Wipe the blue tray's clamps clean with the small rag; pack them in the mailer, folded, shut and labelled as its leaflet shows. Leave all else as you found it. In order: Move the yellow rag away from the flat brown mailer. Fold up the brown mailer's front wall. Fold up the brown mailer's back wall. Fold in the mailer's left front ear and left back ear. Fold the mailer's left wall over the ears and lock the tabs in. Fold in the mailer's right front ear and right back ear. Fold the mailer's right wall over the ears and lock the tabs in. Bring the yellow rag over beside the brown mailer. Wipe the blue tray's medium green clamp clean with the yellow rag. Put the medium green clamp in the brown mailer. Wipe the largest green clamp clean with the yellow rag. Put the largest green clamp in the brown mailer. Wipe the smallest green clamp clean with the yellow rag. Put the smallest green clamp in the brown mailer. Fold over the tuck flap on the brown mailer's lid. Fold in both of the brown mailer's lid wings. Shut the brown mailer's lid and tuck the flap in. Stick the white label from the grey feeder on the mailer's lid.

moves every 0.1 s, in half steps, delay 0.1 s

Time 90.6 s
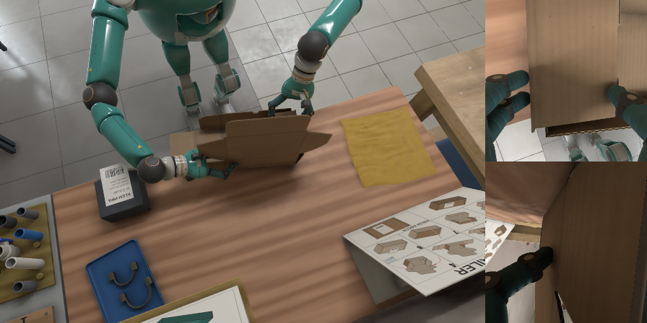C569 R494700331588538530462515591000t500481643i512498643m488493642e396684371 L536691361487593465401484494074t500550646i512459647m488459647e578647447

L501506484496496491500t500485499i500503499m500502499
L502508481494494487500t500476498i500510499m500509499
L504508480495494485500t500474497i500514498m500513498
L505506478495494485500t500472496i500517498m500516498
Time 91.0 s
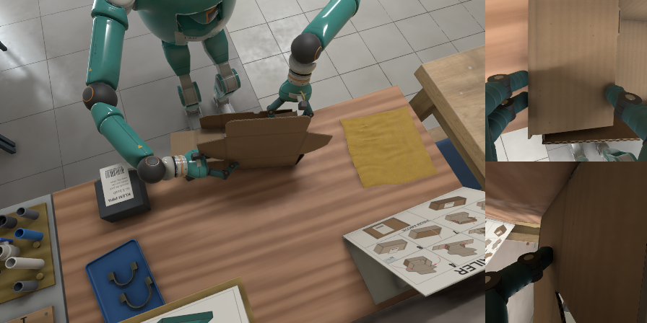C569 R494700331588538530462515591000t500481643i512498643m488493642e396684371 L536692359496592462401492492072t500548645i512459647m488459647e576646445

L503506479494494487500
L501504484m500517498
Lt500481496i500518497m500519497
Lt500491499i500514498m500515498
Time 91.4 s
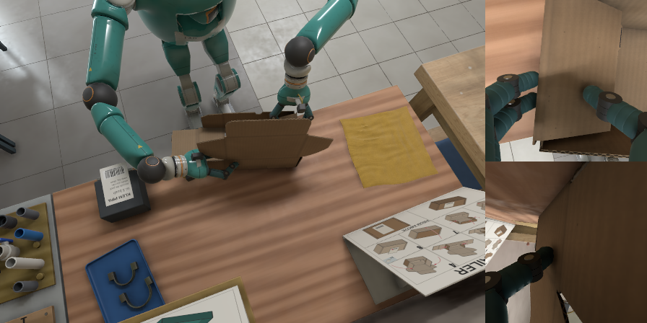C569 R494700331588538530462515591000t500481643i512499643m488493642e396684371 L538693356503591460401499489038t500524642i512469646m488468646e574646443

Lt500498501i500509499m500511499
Lt500504502i500505500m500506500
L492502493t500505502i500504500
L493510486493504499500t500506502i500502500m500504500
